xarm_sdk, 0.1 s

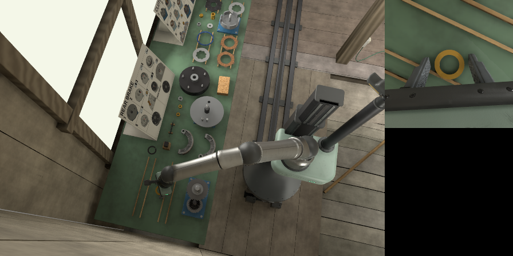R 399 -649 838, 22 -26 -94, -85 -53 -5, 64. Base. Camera 591 -402 2363, -34 -10 -93, -25 97 -2
arm.set_servo_cartesian([398.9, -648.5, 837.7, -176.9, -19.4, -59.1])
arm.set_gripper_position(498)
base.move(0.0, 0.0, 0.0)

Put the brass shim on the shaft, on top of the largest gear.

arm.set_servo_cartesian([398.9, -648.6, 837.7, -176.9, -19.4, -59.0])
arm.set_gripper_position(189)
base.move(0.0, 0.1, 0.0)
